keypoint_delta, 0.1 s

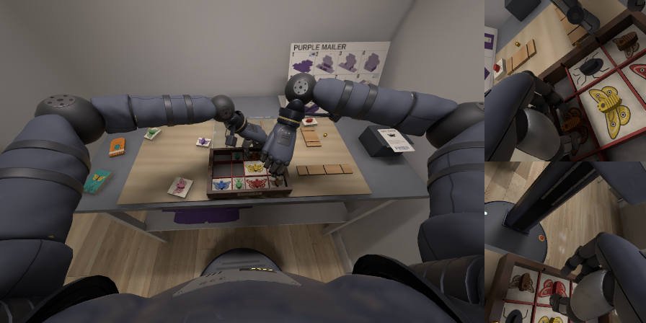R 99 411 270, -14 99 4, -27 0 -96, 14, tips 15 26 124, 15 68 125, 7 43 74, -10 40 66, -21 39 60. L 46 478 381, -1 100 1, -99 -1 -10, 16, tips 15 -26 124, 15 -71 125, 6 -44 68, -10 -40 61, -21 -39 56. Base. Camera 522, 0 81 58, 100 0 0

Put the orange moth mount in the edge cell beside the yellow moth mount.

R500500500501500504499500496t500500500i500499500m500500500r500500500l500501499 L500500500505500501496500500t500499500i500503501m500501504r500500502l500500502 B500500500
